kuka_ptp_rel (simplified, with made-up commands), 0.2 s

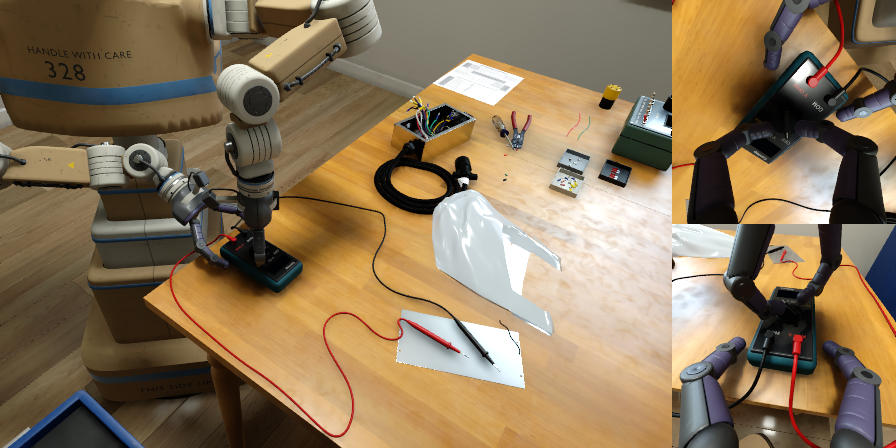R joints 49 -10 -96 84 12 -49 142, 363 236 21, 56 70 -44, 79 -62 0, 91, tips 0 -54 146, 0 54 147. L joints 113 34 -120 105 -67 11 158, 401 272 38, 0 0 -100, -100 2 0, 22, tips 0 20 130, 0 -19 131. Torso joints 379. Camera 993 266 647, -72 18 -67, 17 98 7

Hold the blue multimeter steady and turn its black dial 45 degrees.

R: GRIP(82.1)
R: SET_thumb({thumb_x 0.0, thumb_y 5.9, thumb_z 0.0})
R: SET_index({index_x 0.0, index_y -12.0, index_z 0.0})
L: PTP_REL {A1 -0.45, A2 -0.12, A3 -0.07, A4 -0.23, A5 0.22, A6 -0.34, A7 -0.07}
L: GRIP(21.9)
